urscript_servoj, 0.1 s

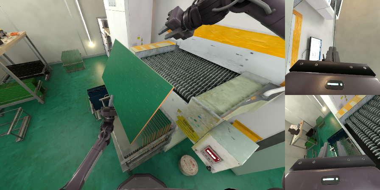R joints 121 47 -86 93 -56 2 -30, 650 -118 1208, 75 45 -48, 18 -84 -52, 30. L joints 2 12 -17 79 15 59 -31, 578 176 874, 64 -21 74, -38 75 54, 1. Torso joints 604. Base. Head -2 44. Camera 138 -3 1319, 71 -2 -70, -3 -100 0
servoj([2.1156, 0.8281, -1.5094, 1.6207, -0.9833, 0.0334, -0.5309]) # right
rq_move(185) # right
servoj([0.0389, 0.2036, -0.2886, 1.3804, 0.2607, 1.0297, -0.5483]) # left
rq_move(252) # left
set_torso([0.604])
set_base([0.000, 0.000, 0.0000])
set_head([-0.0301, 0.7712])

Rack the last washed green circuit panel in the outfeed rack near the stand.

servoj([2.0789, 0.7015, -1.5057, 1.4843, -0.9817, 0.1738, -0.6073]) # right
servoj([0.0415, 0.1924, -0.2832, 1.3769, 0.2623, 1.0381, -0.5418]) # left
rq_move(254) # left
set_base([0.000, 0.000, -0.0002])
